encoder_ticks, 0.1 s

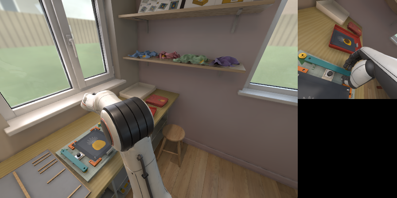R joints 4 15 98 -57 77 72, 615 -143 882, -3 8 -100, 12 -99 -8, 31, tips 21 41 177, 34 92 178, 9 93 178, -14 57 94, -31 55 85. Torso joints 359. Base. Camera 8 95 1452, 64 -59 -49, -68 -73 0
2091,2223,3161,1398,2928,2866,31,21,41,177,34,92,178,9,93,178,-14,57,94,-31,55,85,359,0,0,2048

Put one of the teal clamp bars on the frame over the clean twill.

2084,2216,3184,1377,2859,2855,31,22,41,177,33,93,179,9,93,178,-14,57,94,-30,55,85,359,0,0,2048
